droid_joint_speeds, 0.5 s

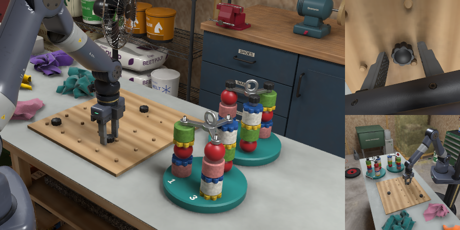R joints -29 44 89 0 47 -93, 461 224 27, 0 0 -100, 85 53 0, 47. Torso joints 521. Base. Camera 49 -909 719, 43 78 -45, 88 -47 4

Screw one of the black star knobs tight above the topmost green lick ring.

[0.00, 0.00, -0.01, 0.00, 0.01, 0.00, 1.00, 0.000, 0.000, 0.000, 0.000]
